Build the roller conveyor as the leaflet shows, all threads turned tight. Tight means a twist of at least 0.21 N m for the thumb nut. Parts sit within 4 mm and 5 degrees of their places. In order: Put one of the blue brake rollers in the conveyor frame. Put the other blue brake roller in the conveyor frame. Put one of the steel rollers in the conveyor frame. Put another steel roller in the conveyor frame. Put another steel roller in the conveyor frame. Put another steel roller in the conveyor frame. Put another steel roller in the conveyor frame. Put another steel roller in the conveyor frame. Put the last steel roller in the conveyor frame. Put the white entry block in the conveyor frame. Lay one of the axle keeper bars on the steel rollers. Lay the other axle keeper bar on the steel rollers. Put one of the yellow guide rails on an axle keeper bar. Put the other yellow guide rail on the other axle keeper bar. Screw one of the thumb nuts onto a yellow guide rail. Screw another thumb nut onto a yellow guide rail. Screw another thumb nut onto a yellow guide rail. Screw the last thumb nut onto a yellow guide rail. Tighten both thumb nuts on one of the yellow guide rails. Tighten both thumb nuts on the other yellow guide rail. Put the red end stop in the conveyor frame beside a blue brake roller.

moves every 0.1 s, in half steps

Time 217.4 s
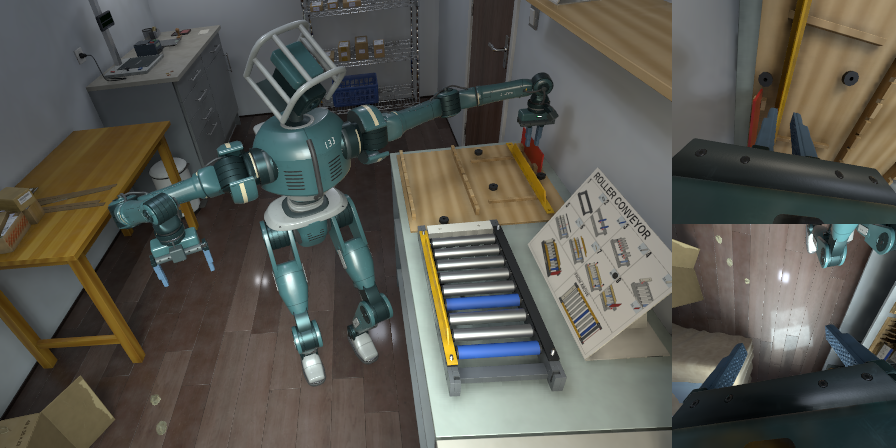C537 R385695467501600499593500537110e334670514 L654707614499600500400499502019e580663622

L501500499
hold
hold
hold
L500516500
L500536500
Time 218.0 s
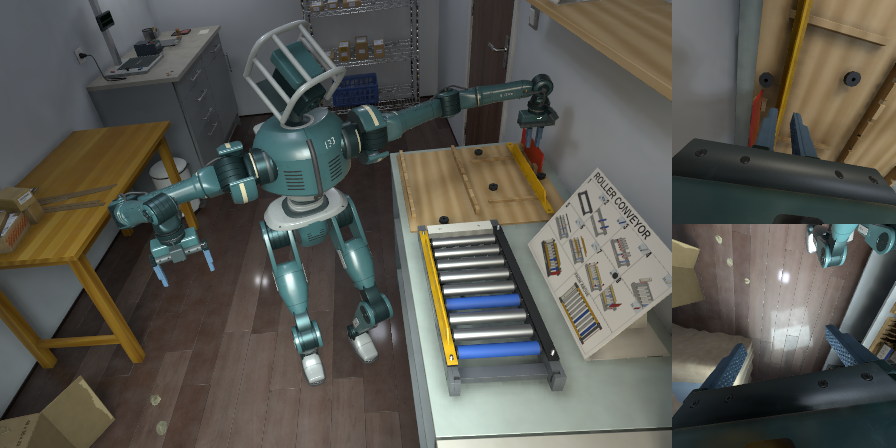C537 R385695467501600499593500537110e334670514 L654708613500600501400500502019e580663622

L500550500501500499500
L499558499
L499562499
L500562500
L500556500e500512497
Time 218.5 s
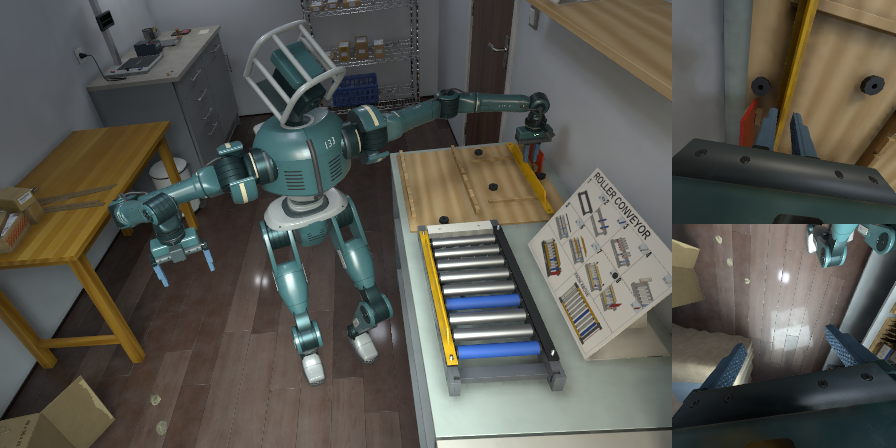C537 R385694467501600499593500537110e334670514 L654725614500600502400500502019e579664623

L500546500e500514497
L500532500
L500522500
L500512500
hold
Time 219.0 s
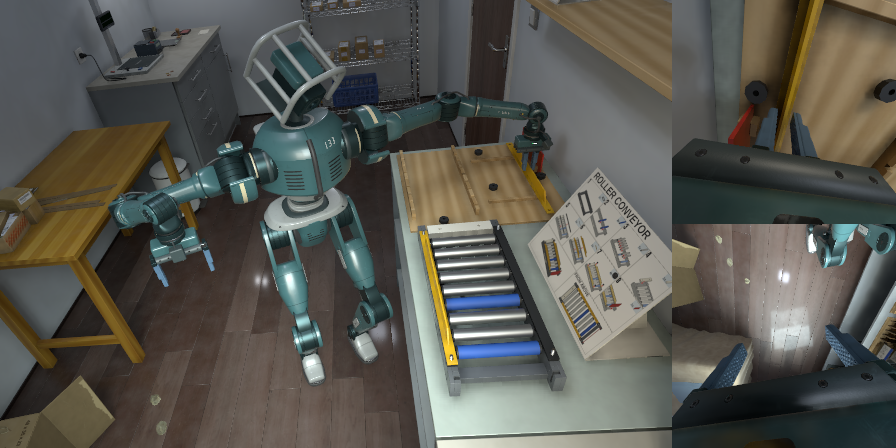C537 R385695467501600499593500537110e334670514 L654732614500600501400500502019e579666623

hold
L500500500
hold
hold
L500500500500500500480
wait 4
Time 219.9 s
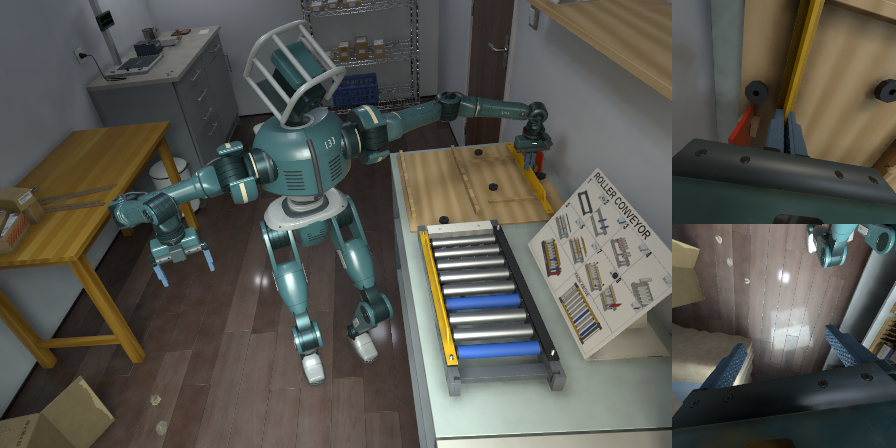C537 R385695467501600499593500537110e334670514 L654732614500600501400500502004e579666623

hold
L500486500
L500462500
L494432497
L485406492
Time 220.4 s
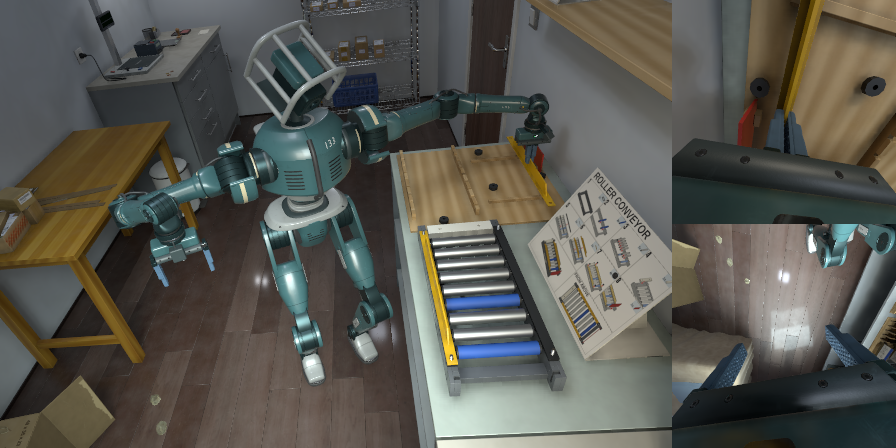C537 R385694467501600499593500537110e334670514 L653722613501600502400501502003e579665624

L463412483
L431444468e459506553
L406474456e445516564
L391490448e443514560
L387496438e447512548
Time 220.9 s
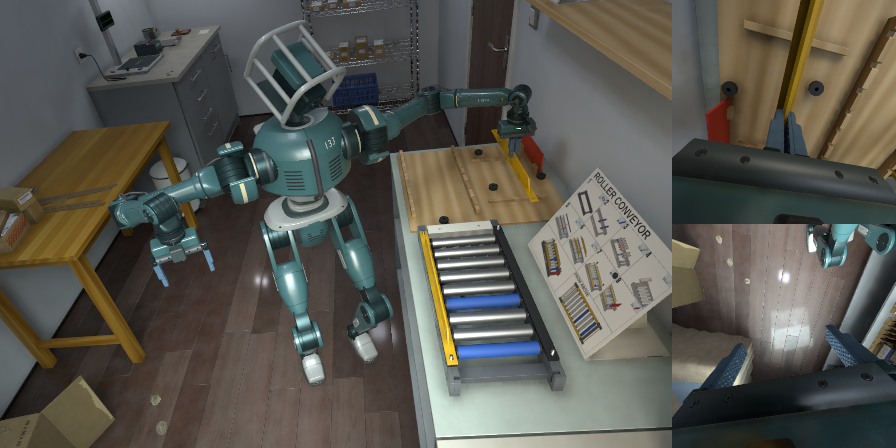C537 R385694467500600499593500537110e334671514 L632711603502600502400502501003e567666637

L392500423e463510531
L407502406e490502509
L426502392e516500488
Re500500500 L445500383e540500466
L462498372e556494446
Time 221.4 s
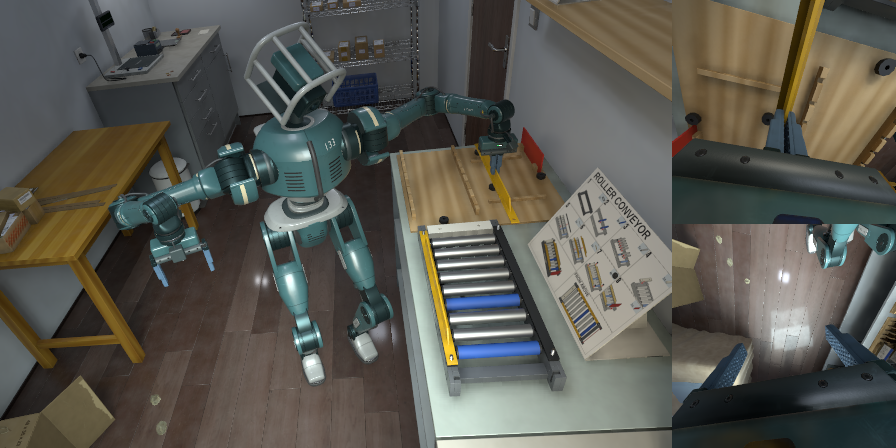C537 R385694467501600499593500537110e334671514 L612711577502600501400502501003e566667638

L476500370e567488428
L485502368e569490415
L488498368
L488496368499500501500
L488498371
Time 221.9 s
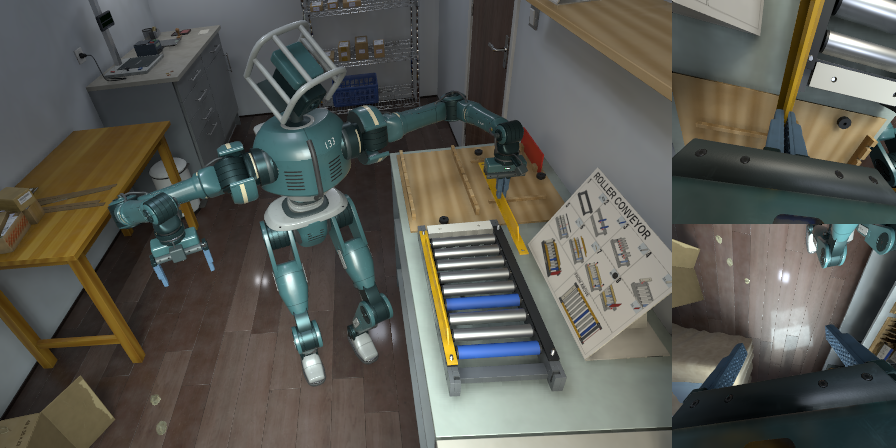C537 R385694467501600499593500537110e334670514 L608711542500600501400500501003e583664616

L489498369
L489498369
L489498372e523488382
L491498371e513484380
L491496371e504490377
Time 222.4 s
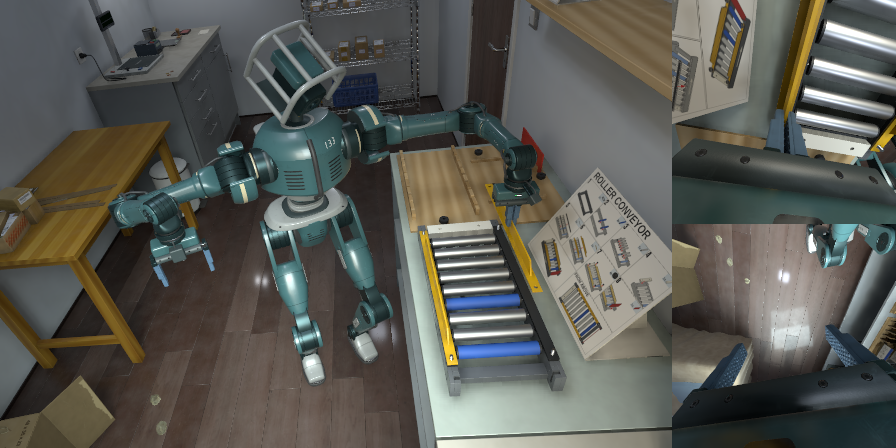C537 R385695467501600499593500537110e334670514 L605711507500600501400500501003e591660584

L489498372e493496374
L489498372499500499500e482496373
L492500375e469492377
L492502391
L496506412
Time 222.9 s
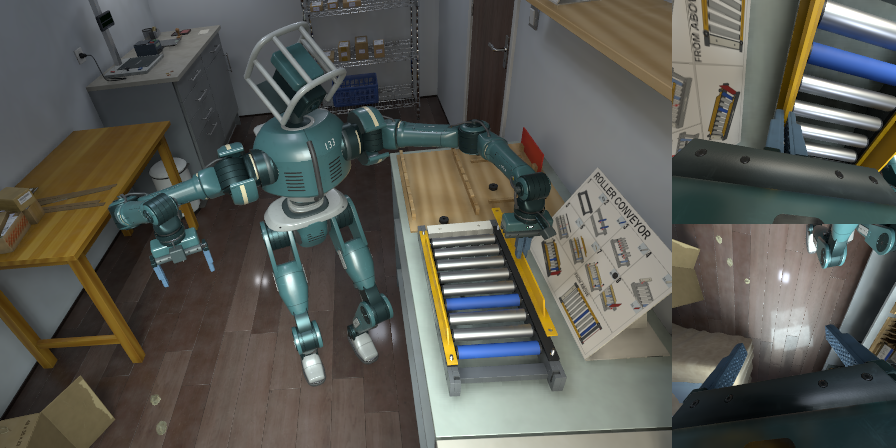C537 R385695467501600499593500537110e334671514 L602712476501600501400501501003e586659551

L497512440
L500518467
L502512487
hold
hold
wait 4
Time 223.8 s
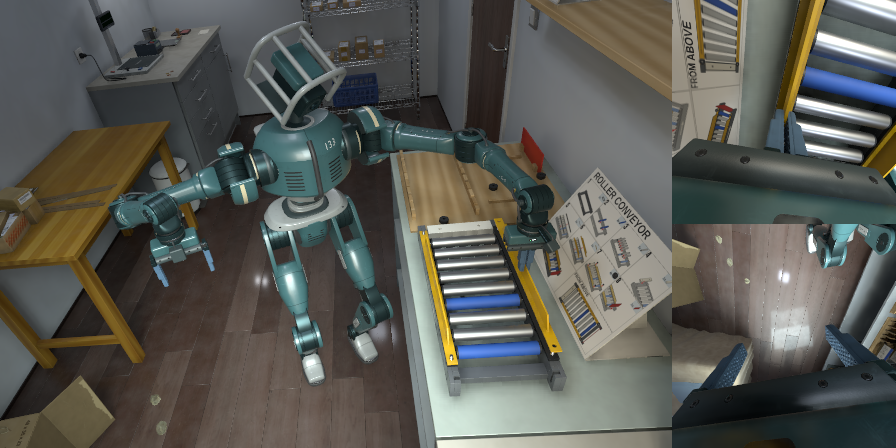C537 R385695467501600499593500537110e334671514 L601715469501600500400501501003e581661542

L500514500
L500528500
L500532500
L500524500
L500512500
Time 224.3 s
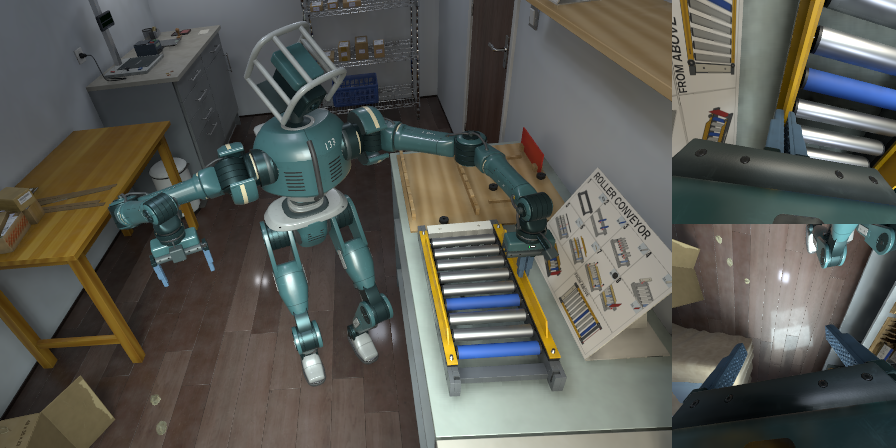C537 R385695467501600499593500537110e334671514 L602721469501600500400501501003e581663542

hold
hold
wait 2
L500502500500500500516
hold
hold
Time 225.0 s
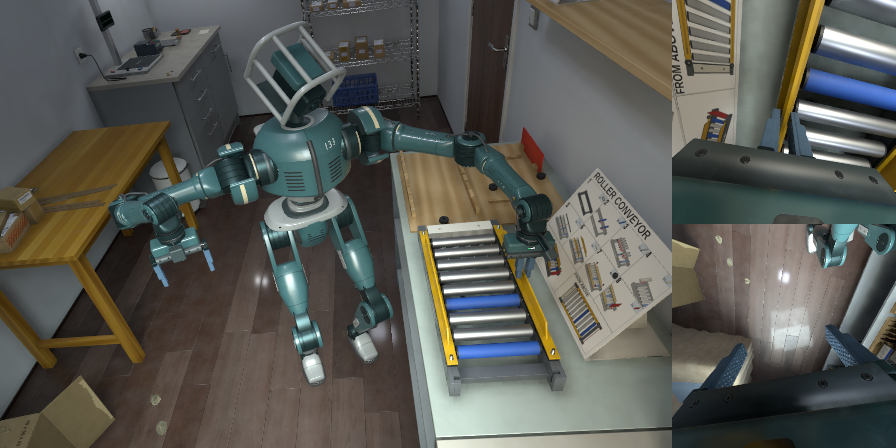C537 R385695467501600499593500537110e334671514 L602722469501600500400501501012e581664542

hold
L498486504
L495464513500498500500
L485452538503496500500
L472462574504494502500
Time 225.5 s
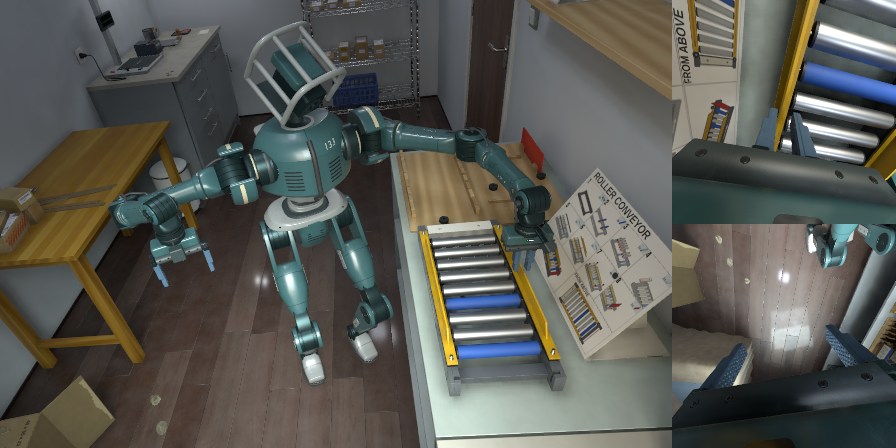C537 R385695467501600499593500537110e334671514 L600716473501600501400501500019e583661546

L460478604506492500500
L455492620507490502500
L452500625507490502500
L449502628510488502500
L449500628510488502500
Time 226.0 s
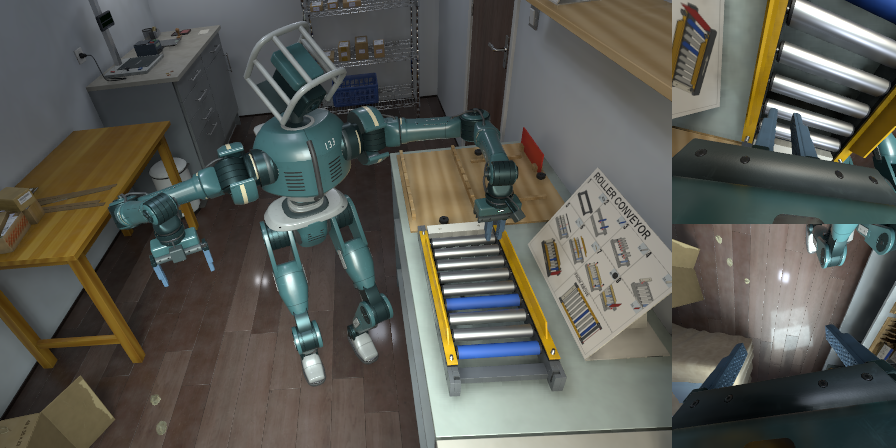C537 R385695467501600499593500537110e334671514 L589713503501600506400501491019e591661575

L449500625508488503500
L450500626508490503500
L450502626508490503500
L449504628510488502500
L449504625510488502500
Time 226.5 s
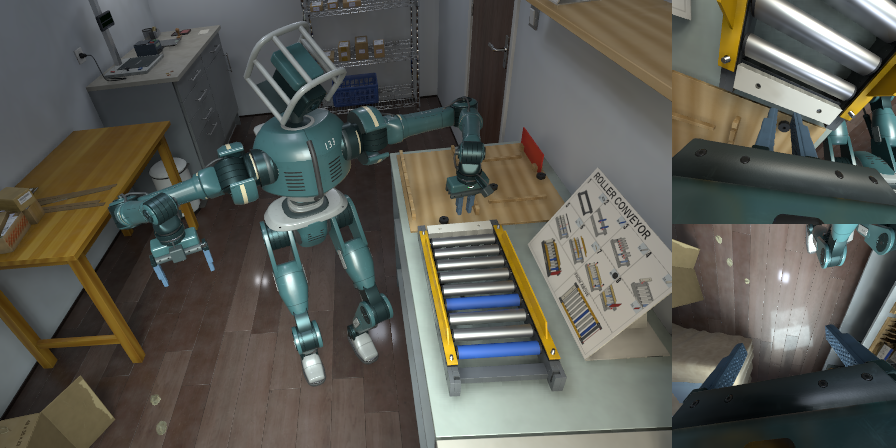C537 R385695467501600499593500537110e334671514 L576713536499599512402501481019e588663603

L454518612507490502500
L463540593506492503500
L476550563
L487548531504498502500
L495534510
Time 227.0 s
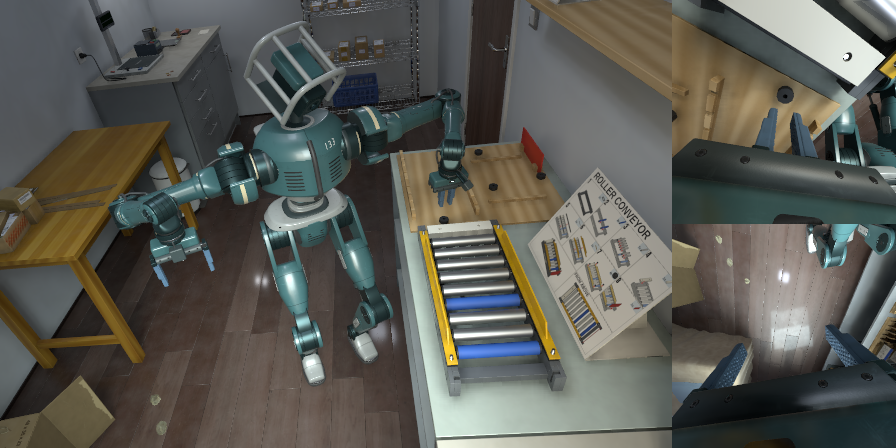C537 R385694467501600499593500537110e334671514 L567722556497599516403501476019e580663622

hold
hold
hold
hold
hold
L500522500497498500522
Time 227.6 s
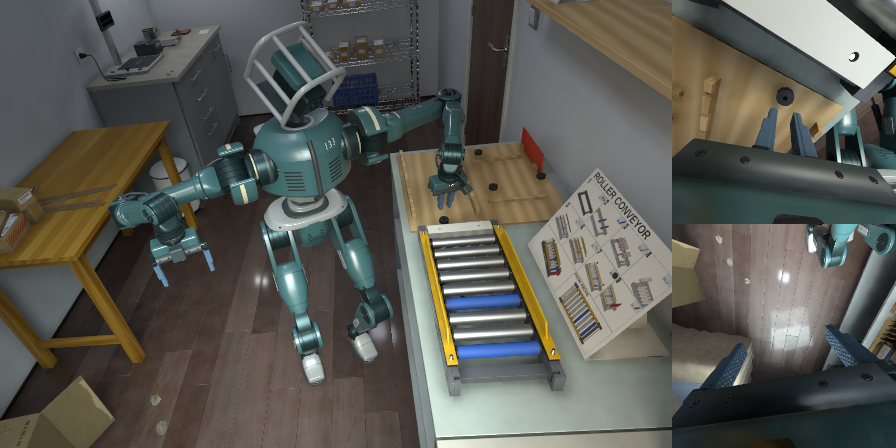C537 R385695467501600499593500537110e334671514 L567724556497599516403501476021e580663622

Re501500501 L501544499e501506499
L500556500
L501558499
L500550500
L500532500
